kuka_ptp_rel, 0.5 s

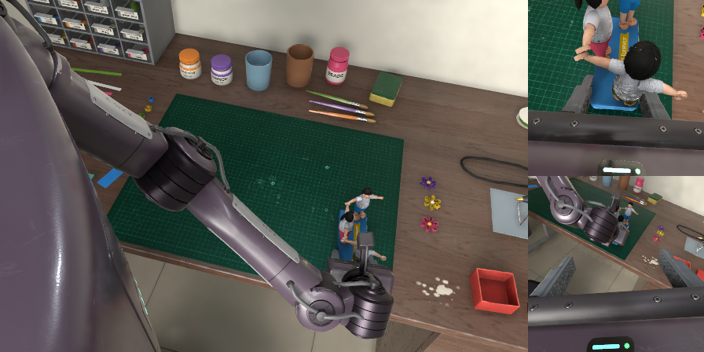R joints 34 86 -81 109 -1 37 -150, 401 -221 222, 34 87 -36, 93 -25 27, 110. L joints 35 -3 -88 47 33 -86 -85, 520 57 30, 47 59 -65, 78 -62 0, 56. Torso joints 826. Camera 140 -203 813, 33 52 -78, 86 -51 3

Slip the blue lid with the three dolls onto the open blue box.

R: PTP_REL {A1 -0.04, A2 0.11, A3 -0.04, A4 0.15, A5 0.08, A6 -0.04, A7 -0.05}
L: PTP_REL {A1 0.01, A2 0.13, A3 -0.13, A4 0.24, A5 0.12, A6 -0.13, A7 0.00}
L: GRIP(83.7)
